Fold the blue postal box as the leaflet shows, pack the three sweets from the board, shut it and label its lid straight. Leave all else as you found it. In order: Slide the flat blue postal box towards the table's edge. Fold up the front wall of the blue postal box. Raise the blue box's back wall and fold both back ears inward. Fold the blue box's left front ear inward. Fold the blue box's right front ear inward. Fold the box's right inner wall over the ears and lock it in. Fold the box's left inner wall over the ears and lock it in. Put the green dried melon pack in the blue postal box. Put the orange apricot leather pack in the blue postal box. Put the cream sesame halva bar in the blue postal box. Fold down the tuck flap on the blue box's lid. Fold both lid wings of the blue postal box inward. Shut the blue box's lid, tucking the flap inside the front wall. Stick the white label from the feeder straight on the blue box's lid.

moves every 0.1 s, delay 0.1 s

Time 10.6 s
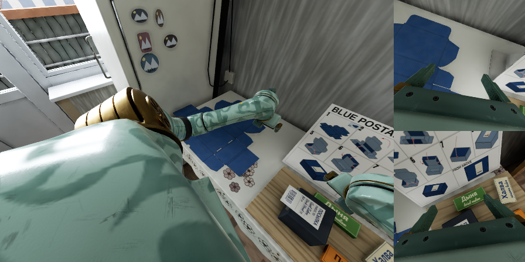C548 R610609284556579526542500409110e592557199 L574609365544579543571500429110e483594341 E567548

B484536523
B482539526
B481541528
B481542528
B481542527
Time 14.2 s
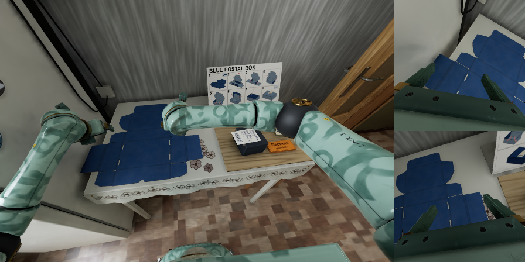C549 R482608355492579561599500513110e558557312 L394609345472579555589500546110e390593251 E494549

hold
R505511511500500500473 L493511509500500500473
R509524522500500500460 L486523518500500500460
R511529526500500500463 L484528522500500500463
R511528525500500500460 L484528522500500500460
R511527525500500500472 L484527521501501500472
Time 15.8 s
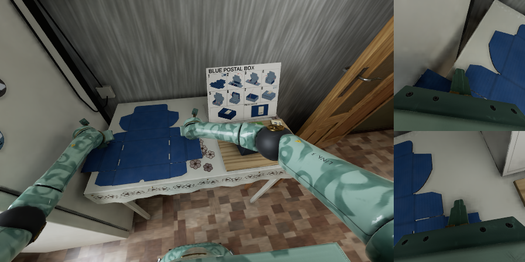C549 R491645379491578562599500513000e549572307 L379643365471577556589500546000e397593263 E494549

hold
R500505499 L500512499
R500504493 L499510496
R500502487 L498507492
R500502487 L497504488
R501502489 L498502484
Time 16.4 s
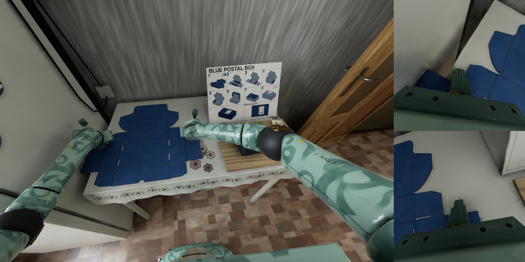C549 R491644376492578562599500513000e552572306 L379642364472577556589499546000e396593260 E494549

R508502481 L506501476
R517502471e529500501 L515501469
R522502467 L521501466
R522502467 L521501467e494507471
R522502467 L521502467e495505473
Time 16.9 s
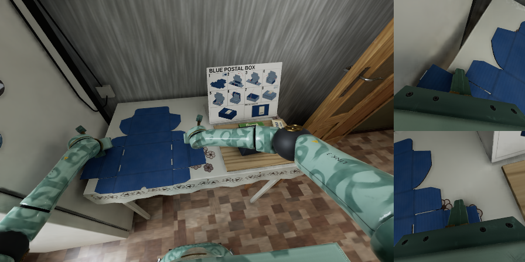C549 R497644365491578562599501513000e564573306 L384642351471578556589500546000e393597248 E494549

R522502467 L521502467
R522502467 L521502467
R521502467 L521502467499503499500
R521502467e524502491 L521502466499519499500
R520502469e521501492 L520502466499533499500
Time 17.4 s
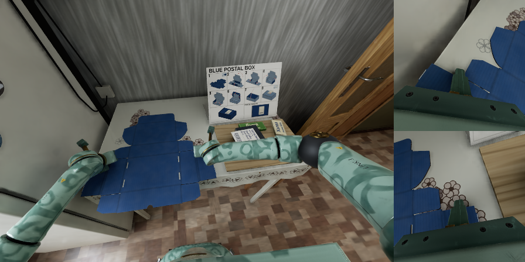C549 R508644348491578562599501513000e579576301 L395642334473578556590500544000e391599233 E494549

R513502479 L513502477499525499500
R505502492 L506502491
R502502499 L502503498499502500500
L501502498499501500500
L501502498
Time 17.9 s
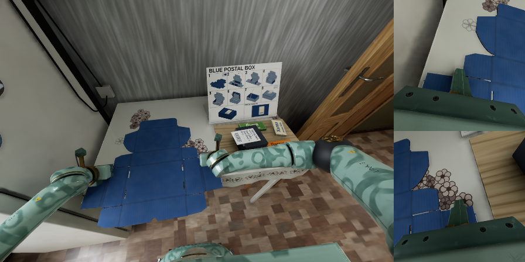C549 R513644340491578561599501513000e586576299 L401642325492578562599500513000e380589224 E494549

R501500500 L500500499
R495489502 L494489501
R488476503499500499514 L490477501
R484470499497502499500 L503472491501504499500
R482473495493504500540e483488512 L520474479503510499500
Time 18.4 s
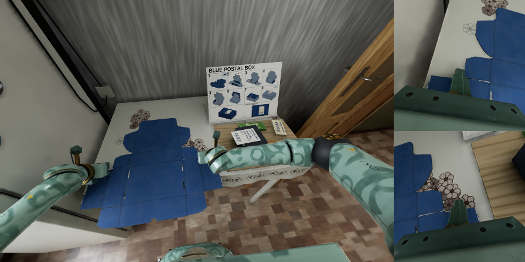C549 R511639340492579561599500513000e584574300 L398637325492579561599500513000e377586224 E494549

R475483500488508500528 L536486473505517499500
R466493508484511500531 L546498472506522498500
R461497511483511500500 L549504473507524497500
R460497510483511501530 L550504472507525497500
R460497510483511501500 L551503470507525498500
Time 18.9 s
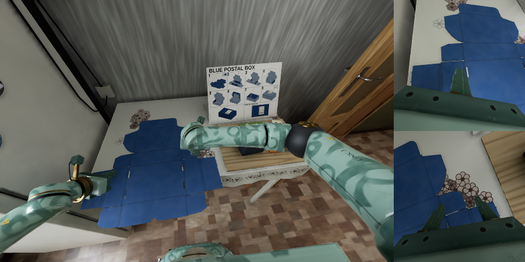C549 R495631343500591541600501497071e565570307 L418631312515572567598498480000e372577214 E494549

R464497509484510501500 L551504470507524498500
R478497505491506500500 L550504470507524497500
R493499501498502500500 L547503472507523497500
L530501482505515498500
hold
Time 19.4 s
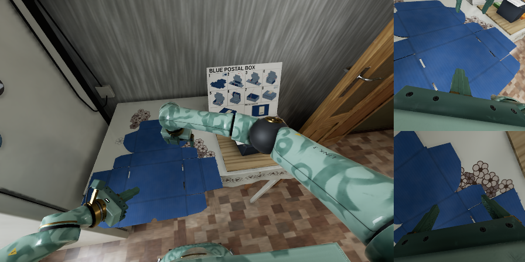C549 R480630347504598520598499483100e544567307 L445634296547563562580500439000e372576212 E494549

hold
L500500499
hold
hold
hold
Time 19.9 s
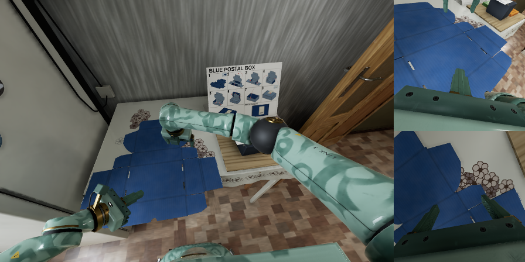C549 R480630347504598521598500483100e544567307 L447634294551561561577500436000e371576212 E494549

L500501500
hold
L501500501
hold
hold
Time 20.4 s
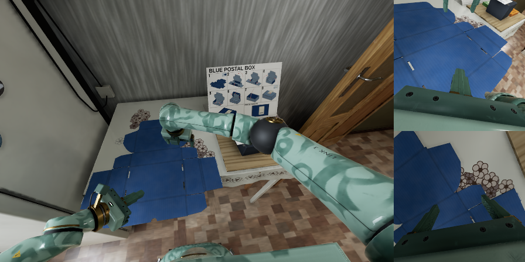C549 R481630346504598521598500483100e544567307 L447634295551561561577500436000e372576212 E494549

hold
B498499504
B494494517
B488488534
B483484549
B479481558
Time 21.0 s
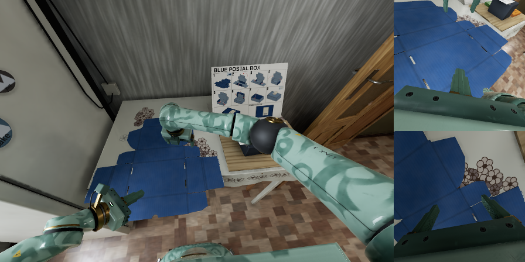C549 R481630346504598520598500483100e545567307 L447634294551561560577500436000e372576212 E494549

B478479562
B479479560
B481482552
L500500500 B486487539
B492492523
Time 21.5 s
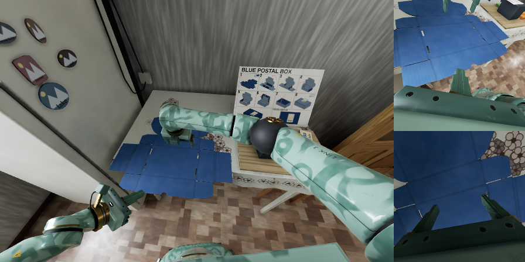C549 R480630347504598521598500483100e544567308 L447634295551561561577500436000e371577212 E494549

hold
hold
hold
hold
hold
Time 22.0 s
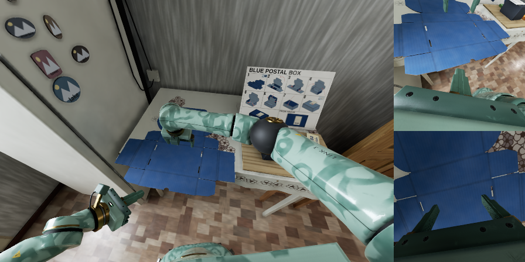C549 R481630346504598521598500483100e545567307 L447634294551561561577500436000e372576212 E494549

hold
R501521500 L499517504
R501540501 L498534507
R500535501 L498540510
R500519500 L499537512
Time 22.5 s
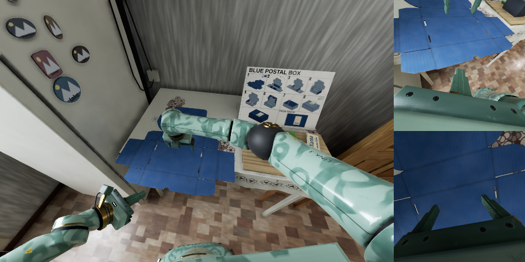C549 R481639347504598520598500483100e543571305 L447642296551561561577500436000e374580213 E494549

R500512499 L506528520
R501511499 L511516526
R501510500 L508494517499502501500
L502474504498504501500
L500466502496505503500
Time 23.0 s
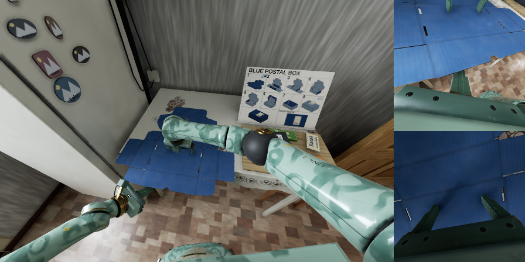C549 R480645347504598521599499483100e540574304 L449652307551561560576500435000e379588224 E494549

L500466506494506506500
L502467512492507508500
L503470517491507509500
L504475523491508510500
L505479527491508510500
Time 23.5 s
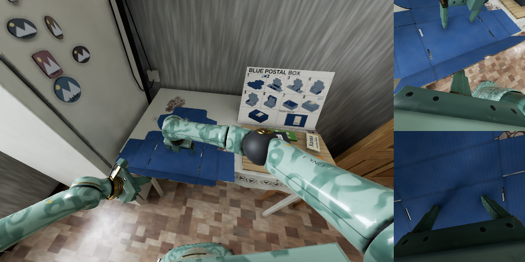C549 R480644347504598521598499483100e540574304 L450636311549574546568500427000e372578237 E494549

L507484532493506508500
L508490535495504506500
L507500536
L506508534500500501500
L504512524
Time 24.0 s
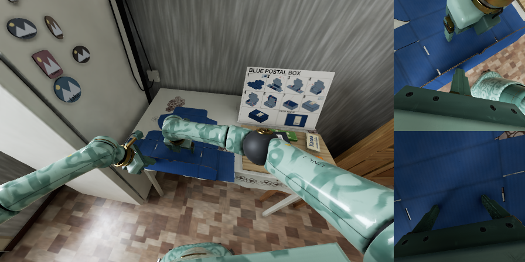C549 R480645347504598521598500482100e540574304 L453630327542585532561499421000e380579257 E494549

L502512514
L501512508
L501514508
L501516507
L501518506
